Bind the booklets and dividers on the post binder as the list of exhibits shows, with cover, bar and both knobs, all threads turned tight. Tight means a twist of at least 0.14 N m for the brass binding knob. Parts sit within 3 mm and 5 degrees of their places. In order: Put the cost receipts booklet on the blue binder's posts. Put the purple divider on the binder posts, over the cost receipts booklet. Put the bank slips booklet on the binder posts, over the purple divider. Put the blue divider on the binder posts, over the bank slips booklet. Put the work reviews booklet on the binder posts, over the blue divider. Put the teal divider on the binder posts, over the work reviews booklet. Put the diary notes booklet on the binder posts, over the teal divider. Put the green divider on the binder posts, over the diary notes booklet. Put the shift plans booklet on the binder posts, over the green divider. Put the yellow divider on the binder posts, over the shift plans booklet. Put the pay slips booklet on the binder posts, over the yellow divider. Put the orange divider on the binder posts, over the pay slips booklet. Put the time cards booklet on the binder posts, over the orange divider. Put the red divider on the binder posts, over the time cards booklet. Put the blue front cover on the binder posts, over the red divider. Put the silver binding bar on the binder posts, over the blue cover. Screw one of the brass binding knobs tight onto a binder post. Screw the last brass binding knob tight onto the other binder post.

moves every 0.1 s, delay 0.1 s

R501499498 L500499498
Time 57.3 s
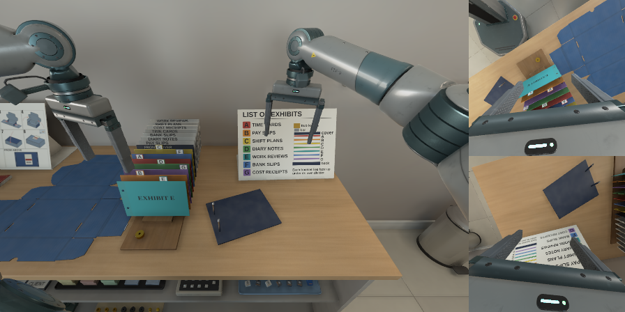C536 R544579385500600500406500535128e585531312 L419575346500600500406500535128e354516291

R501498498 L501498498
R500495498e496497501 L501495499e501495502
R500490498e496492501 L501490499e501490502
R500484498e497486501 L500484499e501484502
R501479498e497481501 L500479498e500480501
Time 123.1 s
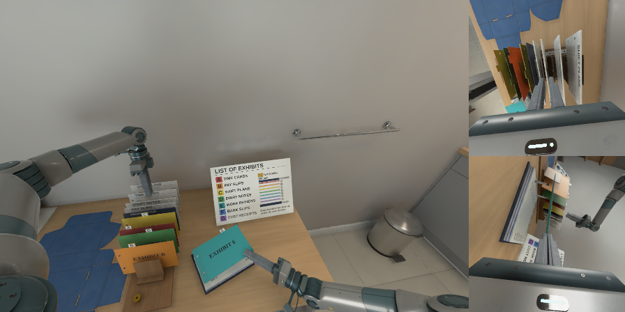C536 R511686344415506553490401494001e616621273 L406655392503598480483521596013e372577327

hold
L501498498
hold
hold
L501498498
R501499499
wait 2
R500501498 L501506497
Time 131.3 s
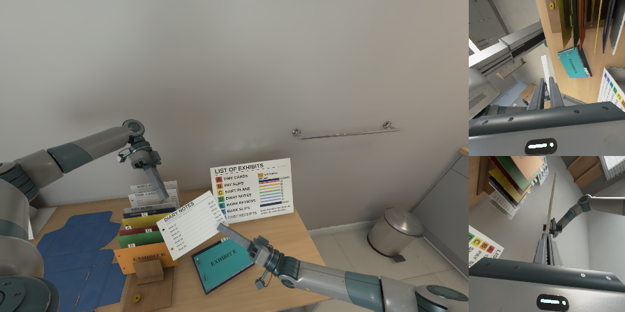C536 R489645344414476545493418443003e613621276 L436628359543572445498562579012e366574321

R533538499477502499500 L462531490516502517500
R533540499476501499500 L462531491516502518500
R534541499476502499500 L462530492517502518500
R533542499476502499500 L462530491517502518500
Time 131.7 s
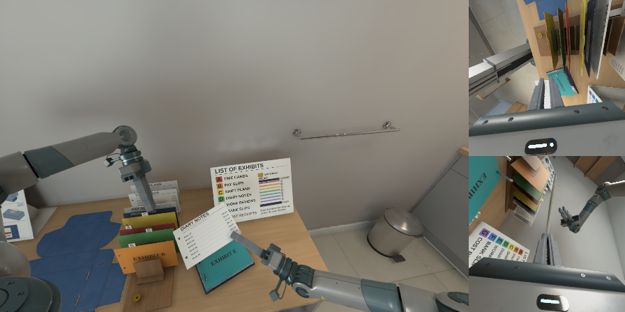C536 R501658345415491551491405469003e620618273 L423639356525588460488544589012e359569313

R532543498478502499500 L463530491517502517500
R525547498482501499500 L466536494515501515500
R518551498487501499500 L471541498512501512500
R509547498 L480541502508501508500
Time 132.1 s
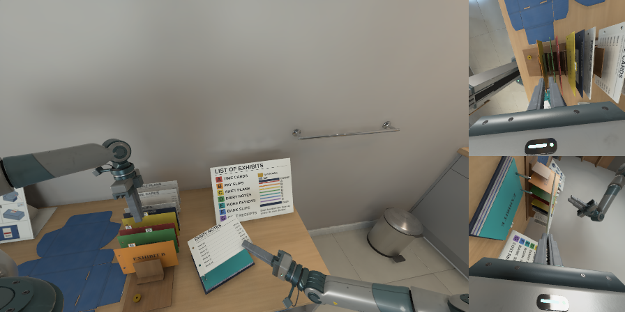C536 R510675345415504553490401491003e621617273 L411651355507597476483525595012e354565307

R504537499497500500500 L489533504
R501523499499500500500 L496519503502500502500
R501513499
R501506498
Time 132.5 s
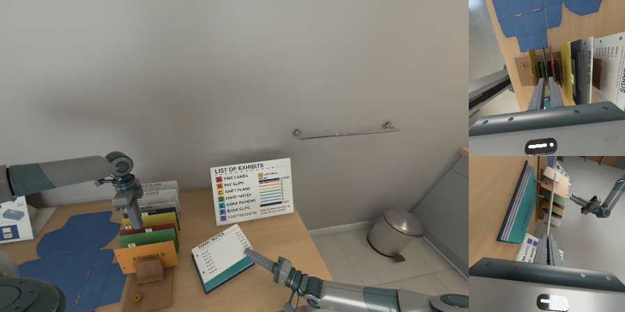C536 R511685344415506553489401494003e617621273 L408661356503598480483521596012e355567306

R501503498
hold
L501499499
hold
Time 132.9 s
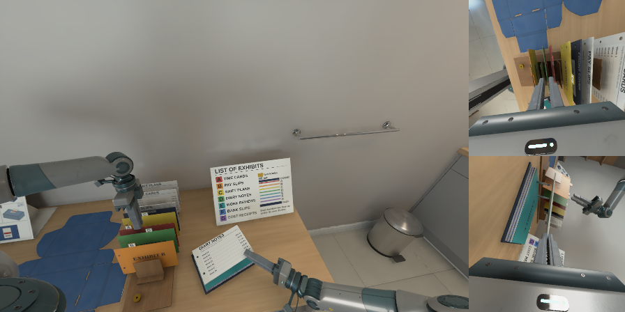C536 R511687344416506553489401494003e616622273 L408660356503598480483520596012e354567307

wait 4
R500498499
hold
hold
R500499499 L501507497
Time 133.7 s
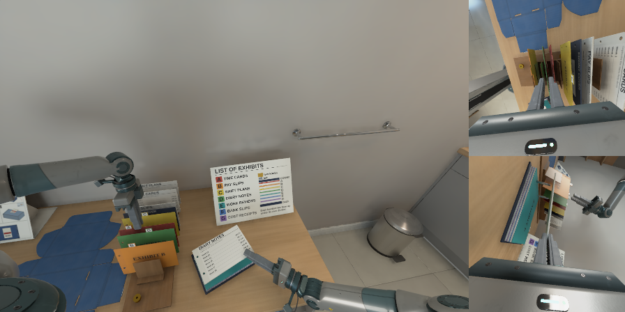C536 R511686344416506553489401494003e616622273 L408660356503598480483520596012e354568307

R500501500501500501500 L501515495
R500504500 L501523493
R500508499501500500500 L501525493
R500513499501500498500 L501525494
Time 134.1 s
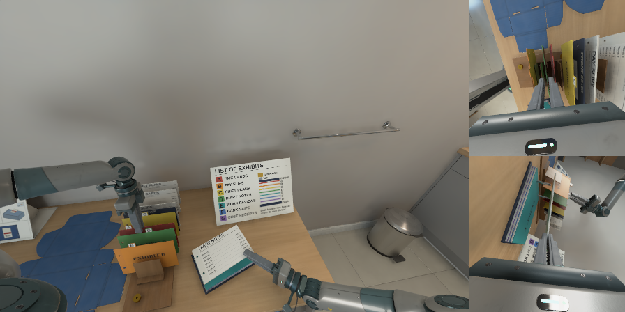C536 R511688345415505553490401494003e615623273 L408667355503598480483521596012e355570307

R500517498502500496500e489506503 L502523493
R500518498503500496500e488506503 L502520494
R500516498503500496500 L501517495
R500510498 L501511496
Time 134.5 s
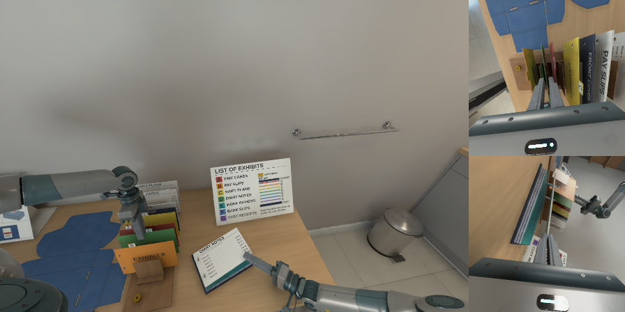C536 R511694345416508553485402491003e611625274 L409675353503598480483521596012e356573308

hold
L501500498
R500499499500500500510 L501499499500501500488
R501499499500500500509
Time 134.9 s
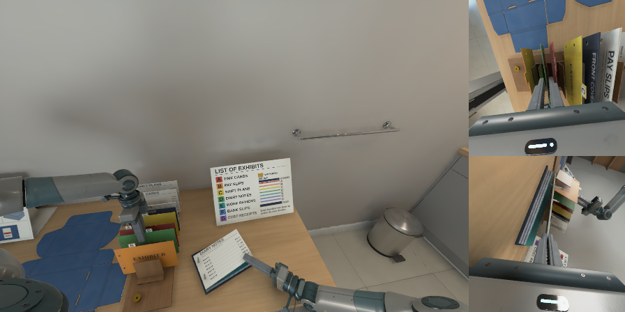C536 R510695344416509553484402490014e611625274 L409677353503598480483521596012e356573308

hold
hold
L500497499
R503501499497501500500 L500488500
R505504499493501500500 L500476503
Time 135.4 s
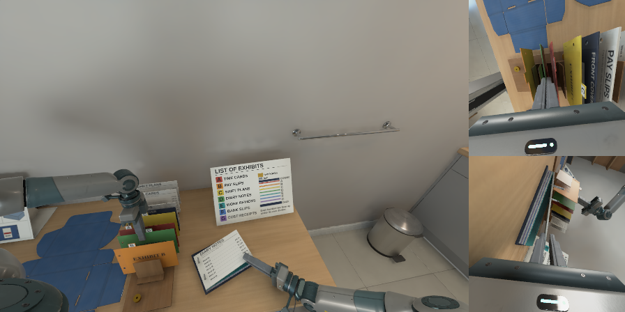C536 R511696344416509553484402491012e611625274 L409676353503598479484521596001e356573308

R508507500490501499500 L499459506
R510508500489501499500 L499446509
R512509501488501498500 L498437511
R516508501488501499500 L499434511
